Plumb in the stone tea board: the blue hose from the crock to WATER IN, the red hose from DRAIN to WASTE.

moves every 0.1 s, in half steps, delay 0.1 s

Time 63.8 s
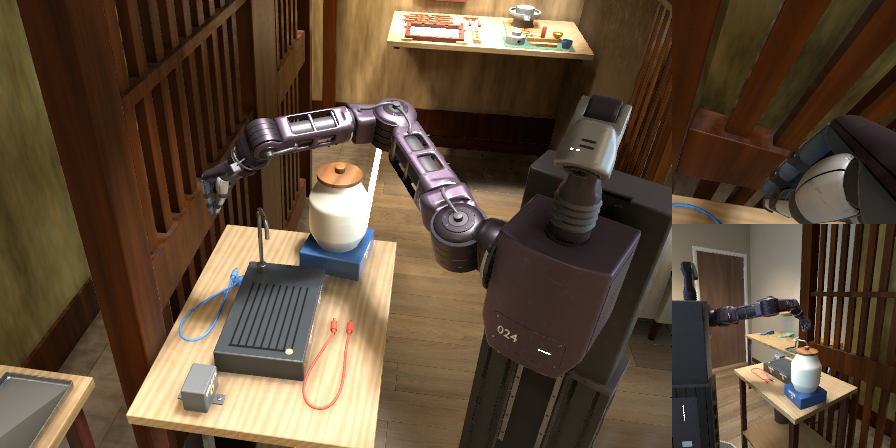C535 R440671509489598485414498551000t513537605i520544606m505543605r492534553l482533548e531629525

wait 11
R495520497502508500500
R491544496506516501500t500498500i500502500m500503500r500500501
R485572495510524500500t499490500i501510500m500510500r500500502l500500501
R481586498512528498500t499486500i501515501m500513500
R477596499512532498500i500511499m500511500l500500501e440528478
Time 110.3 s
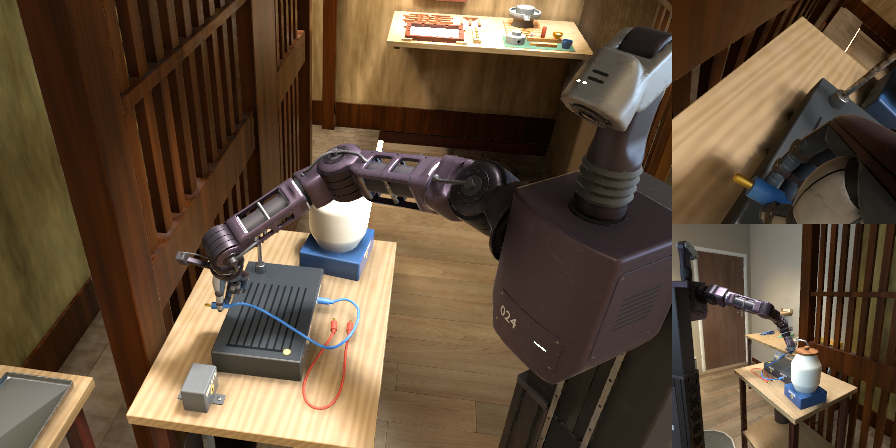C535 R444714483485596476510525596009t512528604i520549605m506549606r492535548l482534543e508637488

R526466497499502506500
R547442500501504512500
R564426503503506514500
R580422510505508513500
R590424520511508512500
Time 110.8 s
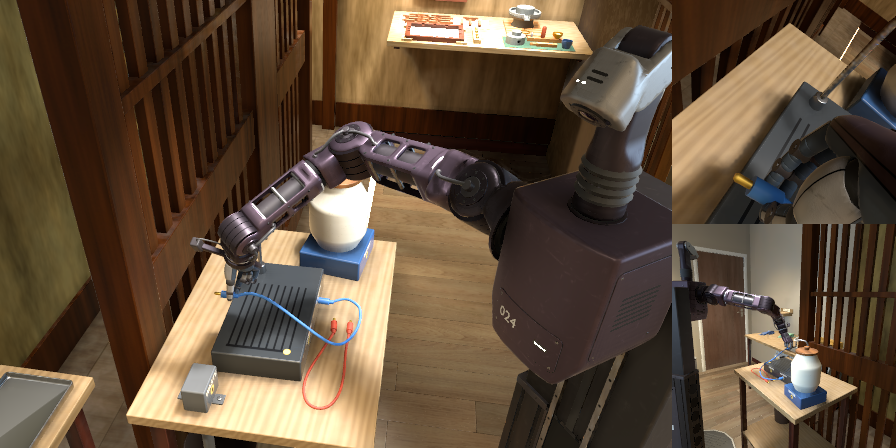C535 R454702484477595478511525596009t512528604i520549605m506549606r492536547l482535543e517622499

R594438531516510509500
R597452543522510506500e555430527
R597470553527512501500t504521491m499488494e545444517
R595488562530514496500e523452503
R590506567533514491500e503458495
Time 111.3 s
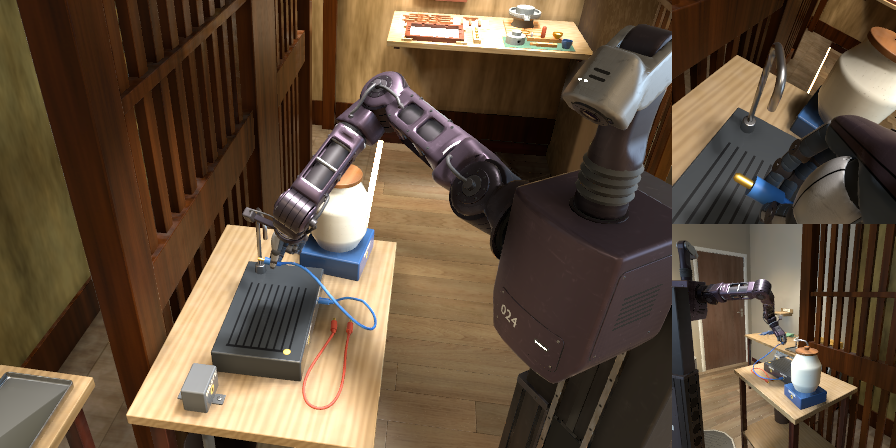C535 R477690495470595497518509598009t513528604i520549605m506549606r492536547l482535543e528605505

R583516573535512491500e485472487
R579528573532512489500e474488485
R578536571530512488500e468508484
R578540567526512488500e471520490
R577546565524510489500e479536496
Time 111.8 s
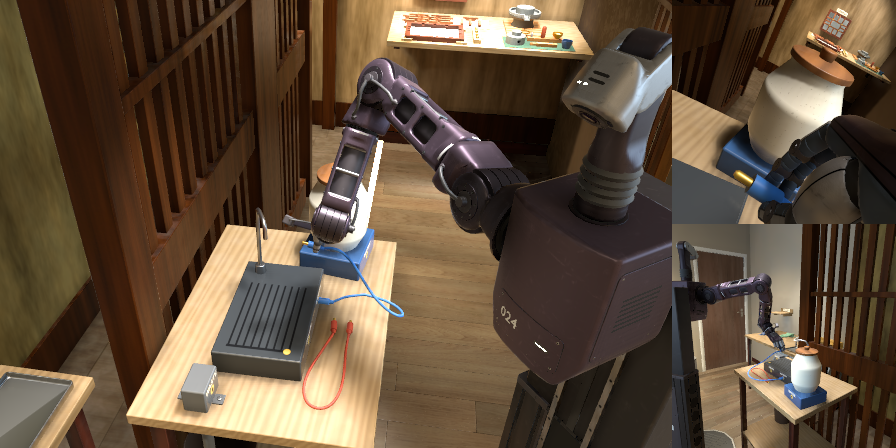C535 R498696514479594525528481594009t514528604i520550606m506549606r492536547l482535543e523602502

R577550565520510490500
R577552564518510490500
R574554560514508491500
R572556558512508491500
R569558555511506492500
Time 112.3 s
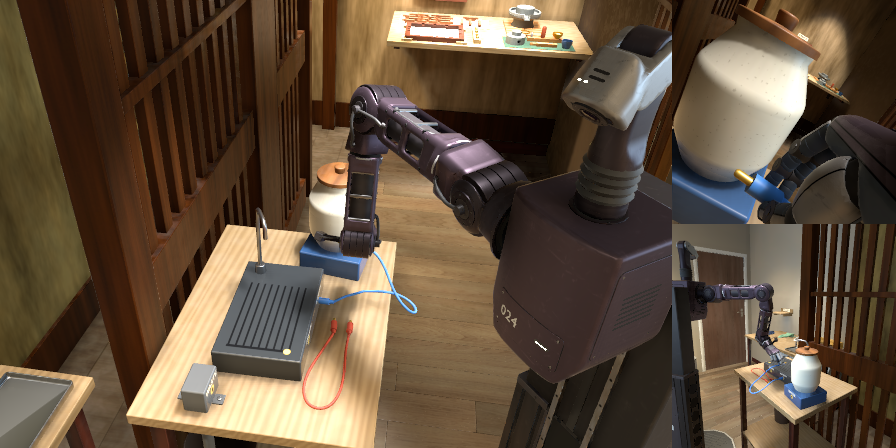C535 R517709531489591541533464587008t514528604i520550606m506548605r492536547l482535543e522616503

R566558553511506492500
R566560551509506492500
R564560550507506494500
R563558546505506495500t500521492i498487495m498490495
R560558544503504493500
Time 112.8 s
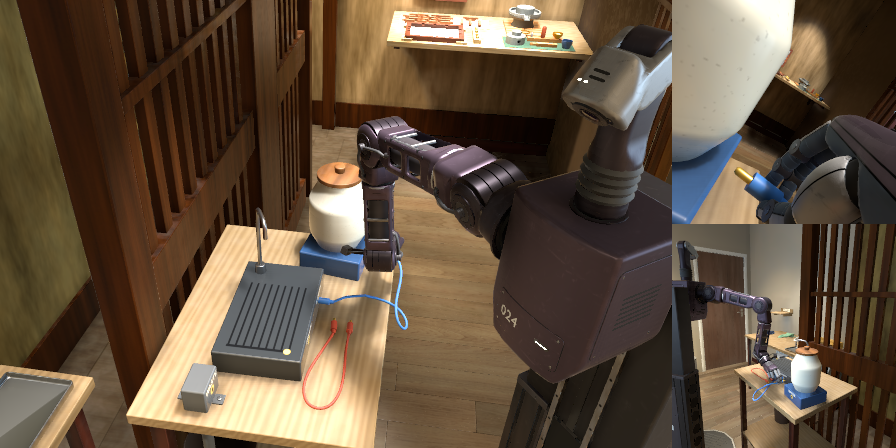C535 R534725545497588548535456583008t515528604i520550606m506548605r492536547l482535543e527633503

R553552538501504494500
R541542530501502496500
R526526519502502498500t500522491m500492496
hold
R502502500
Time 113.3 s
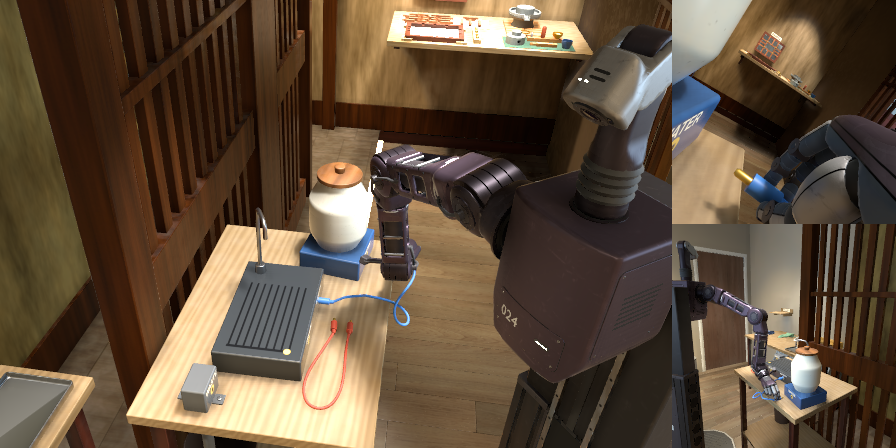C535 R545735554502587549536454581008t515528604i521550606m505547605r492536547l482535543e533644502

hold
hold
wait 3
R499496496t499522491
hold
hold
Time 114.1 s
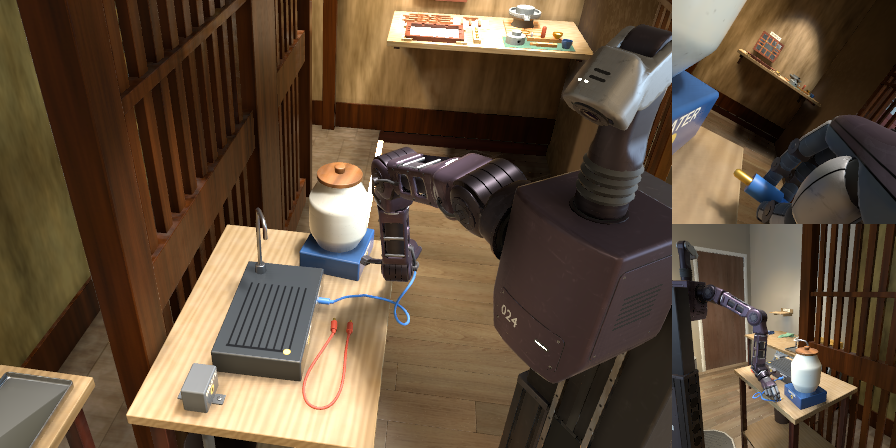C535 R545735553502587549536454581008t514528604i521549606m505547605r492536547l482535543e533644502

hold
R476502503499496494500
R455506508498492490500
R445504510498490490500
R453502510
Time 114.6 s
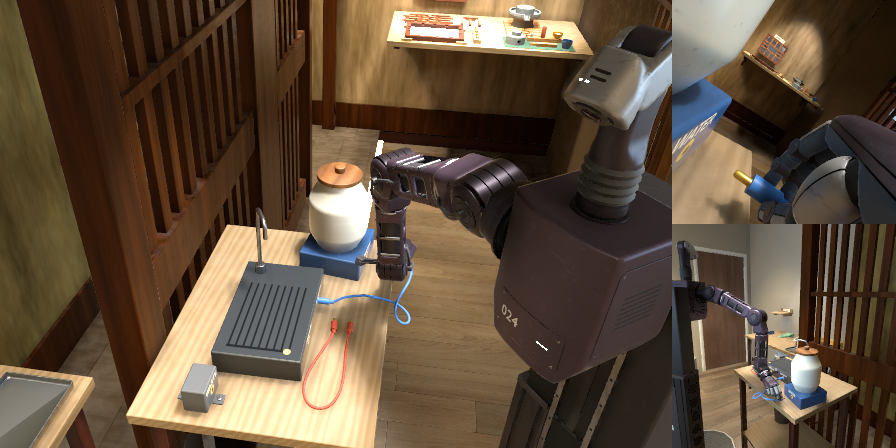C535 R539736555504588548531453583008t514528604i521549606m505547605r492536547l482535543e532645501

R465500507500496498500
R477500505
R484498501
R488498501t499522491i496487494m500492496
R492498500
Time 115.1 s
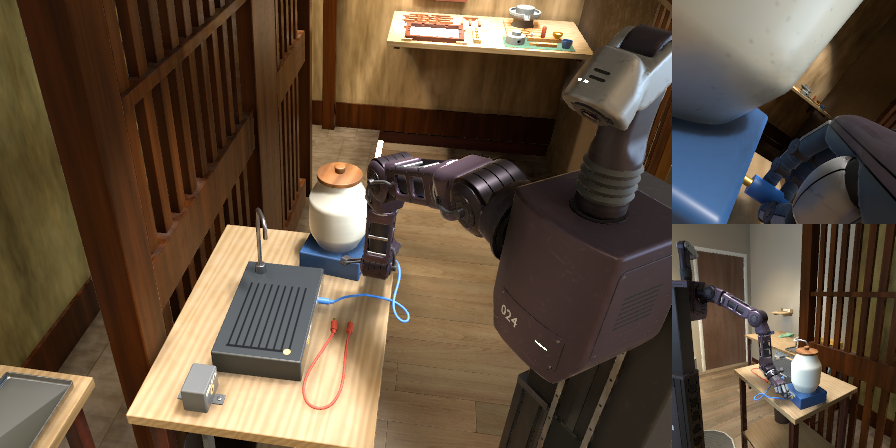C535 R532737557504588548528453584008t514528604i521550606m505547605r492536547l482535543e531645500

hold
hold
R495500497t501527488i497484493m499489495
R493500495t505541474i496476487m499481489r500500501
R487500497t508548461i495470482m498476484
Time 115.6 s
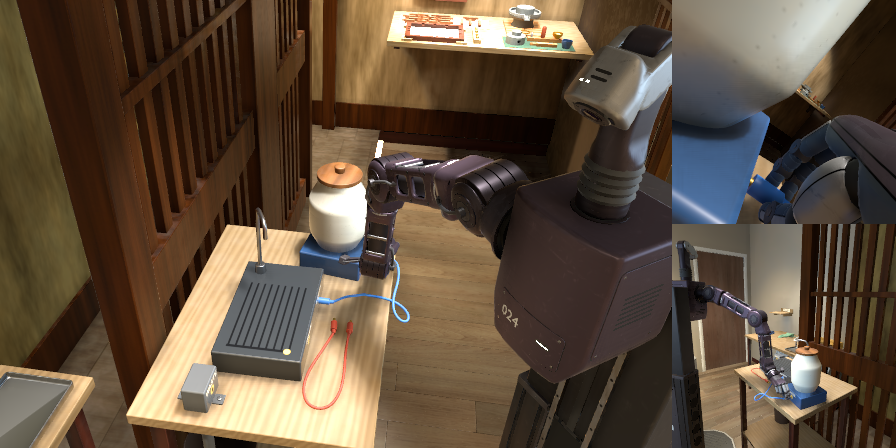C535 R532737557504588547529453584008t513528604i519550605m504548605r492536547l482535543e531646500

R481498498t508548460i495469481m499476483
R474498501i495468480m499475482r499500500
R472500502500498502500m498475483
R467500501
R465498501t510547460i494470482m498473480r500501499
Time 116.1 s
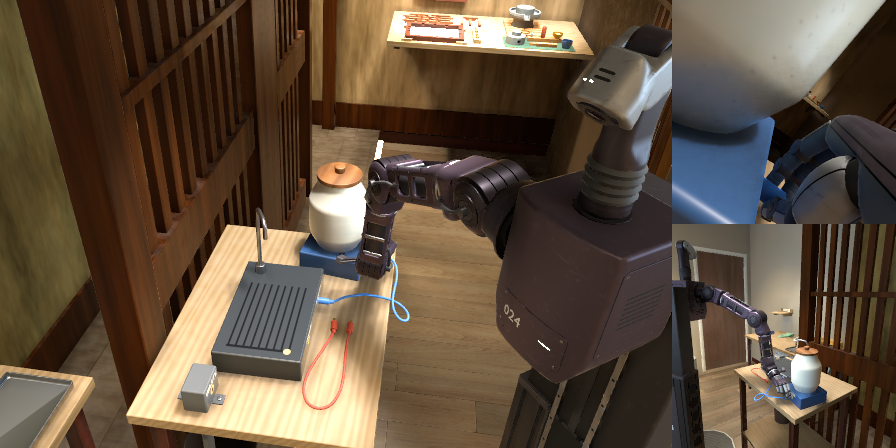C535 R530737557505588548529453584006t513530603i520550605m505548605r491536548l482535543e530647500

R469498500
R475498499
R485498499
R496498499500498502500
R496498499
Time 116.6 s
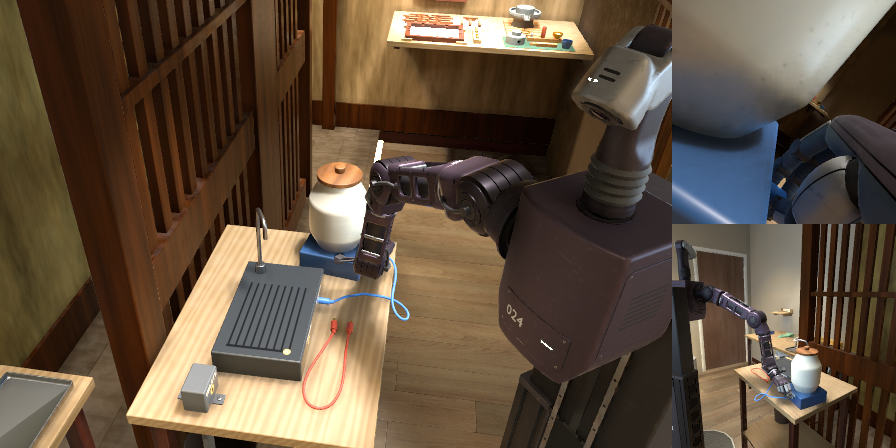C535 R529737557504588548529453584006t513530603i520550606m505548606r491536547l482535543e530646499

R493498497
hold
hold
R497498495t507543467i494473485m498475483
R503498493500500500500t506540473i495475487m498478485
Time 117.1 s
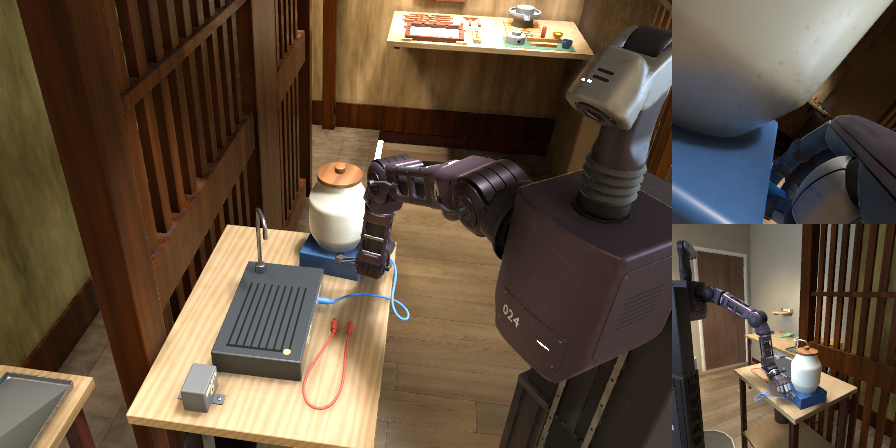C535 R529737557504588548528453584007t514530603i521550606m505548606r491536547l482535543e530646500

Rt505538476i495475488m498478486
Rt504536479i495477490m498479488
Rt504535480m498480488
Rt503534482i496478491m498480489
Rt503533482i495479490m498481489
Rt502530485i496481492m498483491r500500501
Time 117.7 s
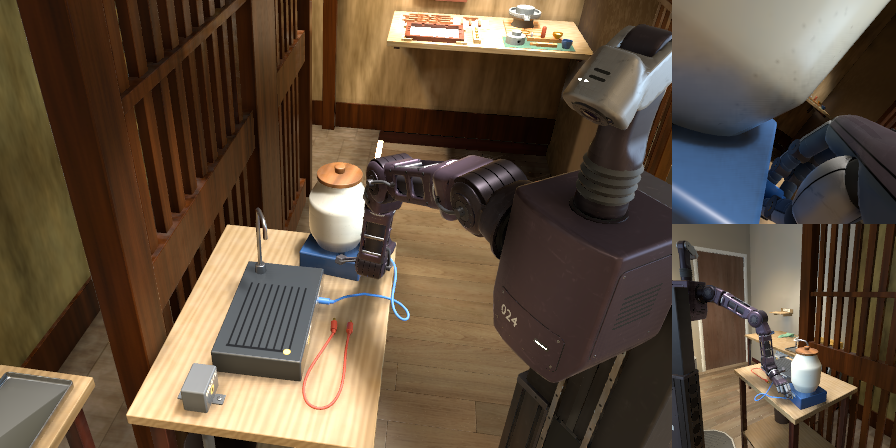C535 R530737557504588548528453584007t514530604i520551607m506548606r491536547l482535543e530646500

Rt500516493i498491495m499493495r500498503l501498502
Rt498498499i498502498m499505498r500498506l501498505
Rt497492500i496507499m499510499r500498506l501498506
Rt497491501i498507500m500510500r500499505
Rt498491501i498506500l500500503
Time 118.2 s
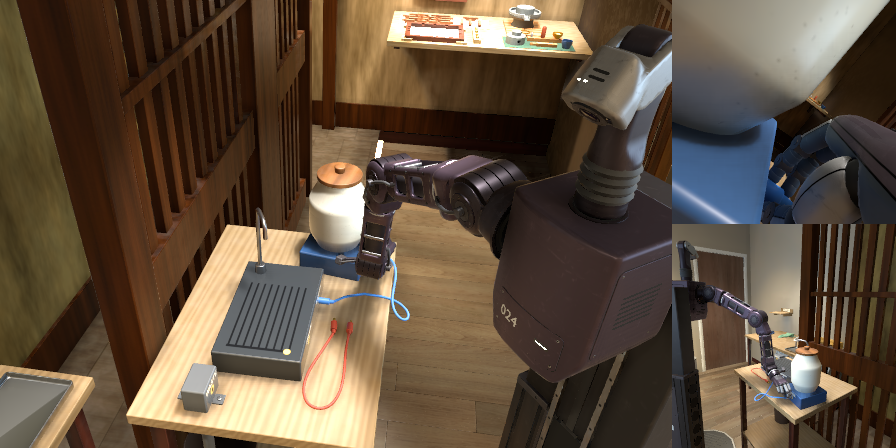C535 R530737557504588547529453584023t513522604i520557605m505557605r492534554l482533549e530646500

Rt499497500i499502500m500502500r500500502
Rl500500501
R500488492t500501500m500499500
R500468480
R497452468500502502500
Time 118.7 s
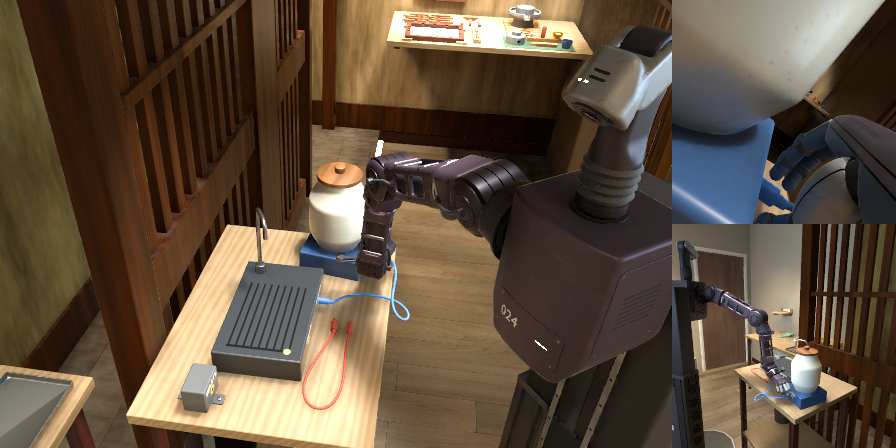C535 R530734555504588547529453584025t512521604i519558605m505558605r492534555l482533550e529643501

R494444454501508506500
R489450447500514510500
R485464446499520515500
R483480450499520515500
R485486460499518513500
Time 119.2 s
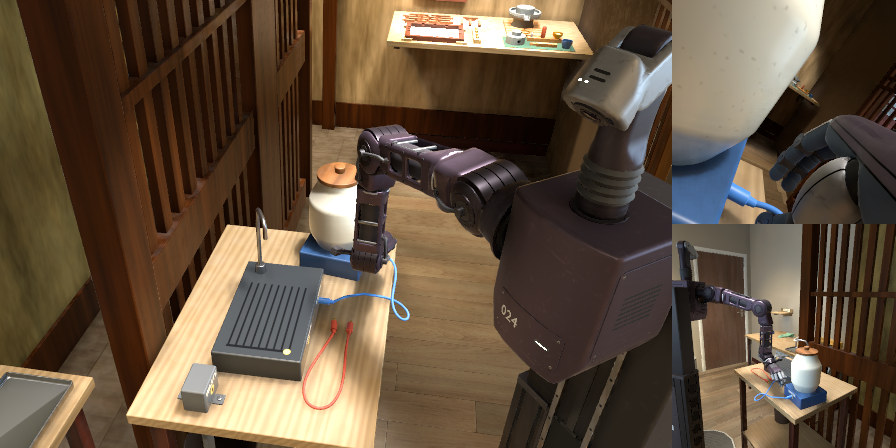C535 R527724544502588547543457580025t512521604i519558605m505558605r492534555l482533550e525631502

R491490475499512506500
hold
hold
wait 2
R501500496
R501500496500500502500
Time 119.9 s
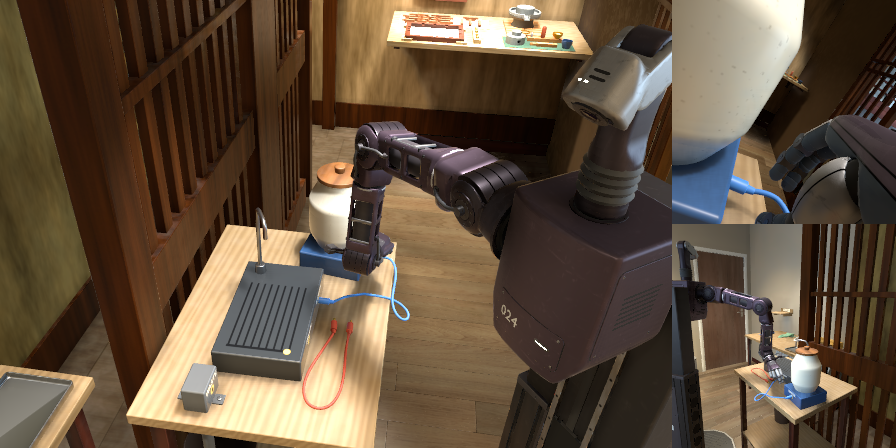C535 R526723541502589546548458577025t512521604i519558605m505558605r492534555l482533550e524630502

hold
hold
R489500476496508503500
R477502450493516508500
R466504427488524513500
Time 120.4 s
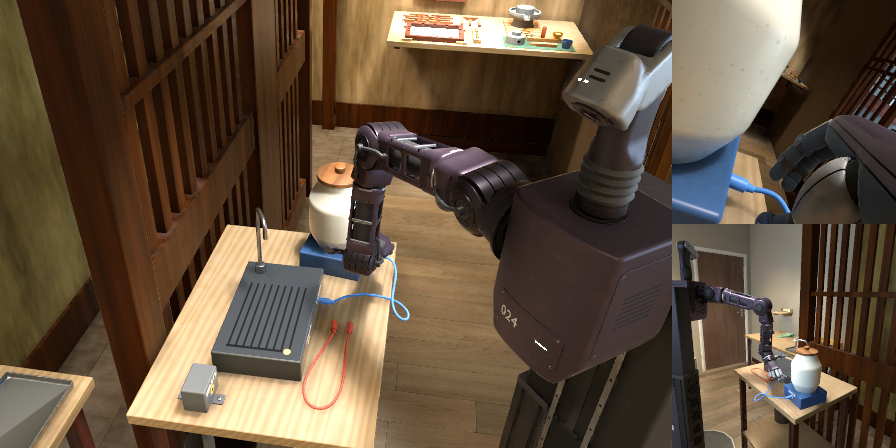C535 R525723538501589545551461576025t512521604i519558605m505558605r492534555l482533550e524629502

R463504420487530515500
R462504418485534515500
R465504422484534513500
R466504427484534513500
R468504435484534513500
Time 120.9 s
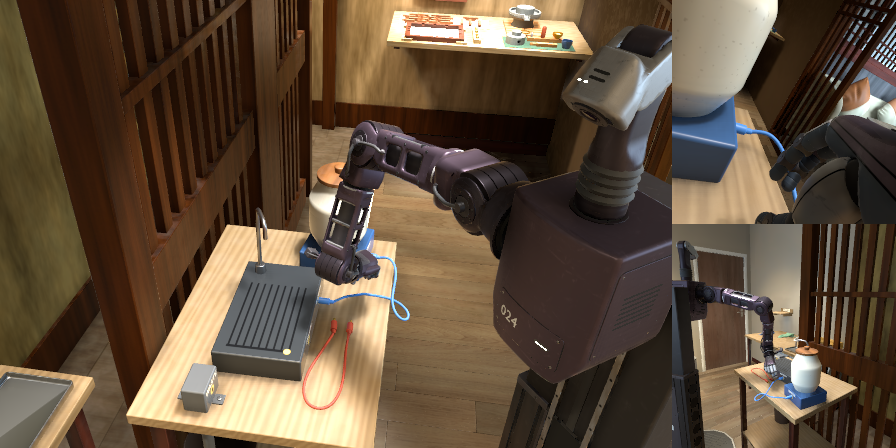C535 R516725518501594534574477563025t512521604i519558605m505558605r492534555l482533550e522630501

R471504441484536513500
R474504446484536513500
R476502452486536513500
R477502458486534511500
R480502463486536511500
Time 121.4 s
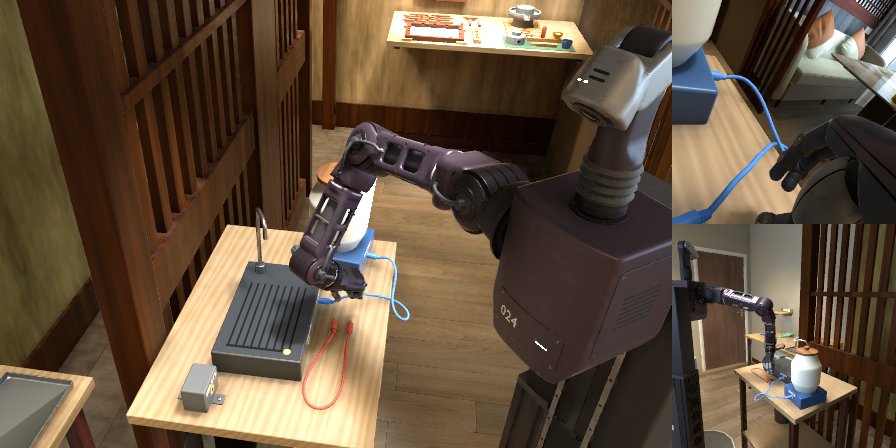C535 R508726503498598521593494536025t512521604i519558605m505558605r492534555l482533550e520631500

R483504467486536511500
R484504471486536511500
R485504477484536510500
R488502482486534509500
R491502486487532507500
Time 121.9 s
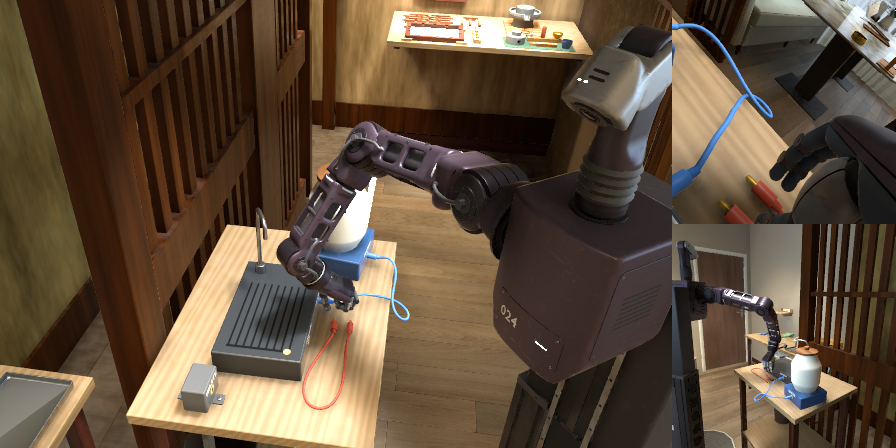C535 R504727497494599510600505509025t512521604i519558605m505558605r492534555l482533550e520630500

R494500489489526506500
R496500493491520504500
R499500496
hold
hold
